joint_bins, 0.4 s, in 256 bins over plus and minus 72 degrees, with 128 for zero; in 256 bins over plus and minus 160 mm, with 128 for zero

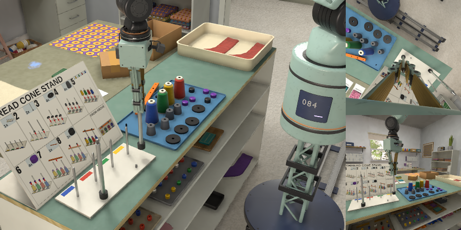R joints 36 40 101 -1 39 31, 655 -464 234, -2 -1 -100, 92 40 -2, 12. Torso joints 277. Base. Camera 1592 202 931, -73 -42 -54, -50 87 1

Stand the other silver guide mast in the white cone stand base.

124 133 121 128 130 122 0 128 128 128 128
